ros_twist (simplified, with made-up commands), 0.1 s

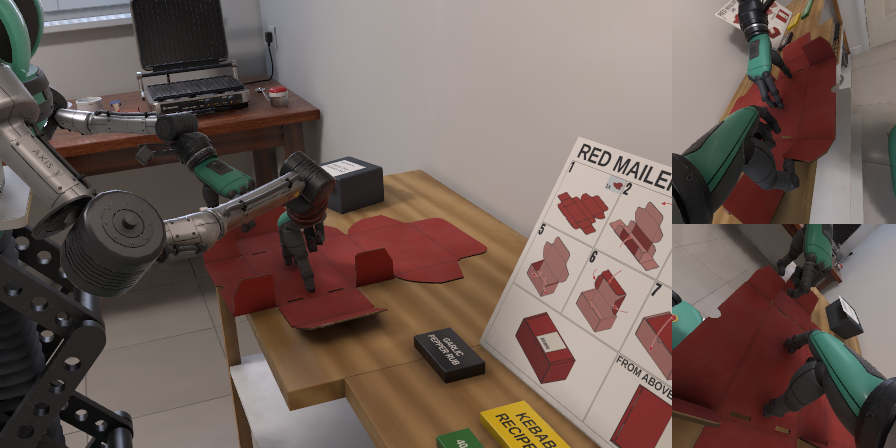R 452 -59 16, 8 3 -100, 1 100 3, 96, tips 14 -9 123, 23 104 125, 7 100 126, -10 40 66, -22 39 59. L 373 104 39, 7 -9 -99, -59 80 -11, 29, tips 17 -17 107, 16 -78 108, 6 -44 74, -10 -40 66, -22 -39 60. Base. Camera 199 -1184 543, 25 90 -36, 95 -30 -8

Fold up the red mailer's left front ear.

right_twist: {linear: {x: 0.000, y: 0.000, z: 0.000}, angular: {x: 0.00, y: 0.00, z: 0.00}}
right_gripper: {position: 0.095}
right_thumb: {thumb_x: 0.000, thumb_y: 0.000, thumb_z: 0.000}
right_index: {index_x: 0.000, index_y: 0.000, index_z: 0.000}
right_middle: {middle_x: 0.000, middle_y: 0.000, middle_z: 0.000}
right_ring: {ring_x: 0.000, ring_y: 0.000, ring_z: 0.000}
right_little: {little_x: 0.000, little_y: 0.000, little_z: 0.000}
left_twist: {linear: {x: 0.000, y: 0.000, z: 0.000}, angular: {x: 0.00, y: 0.00, z: 0.00}}
left_gripper: {position: 0.027}
left_thumb: {thumb_x: 0.000, thumb_y: 0.000, thumb_z: 0.000}
left_index: {index_x: 0.000, index_y: 0.000, index_z: 0.000}
left_middle: {middle_x: 0.000, middle_y: 0.000, middle_z: 0.000}
left_ring: {ring_x: 0.000, ring_y: 0.000, ring_z: 0.000}
left_little: {little_x: 0.000, little_y: 0.000, little_z: 0.000}
cmd_vel: {linear: {x: 0.000, y: 0.000}, angular: {z: 0.00}}
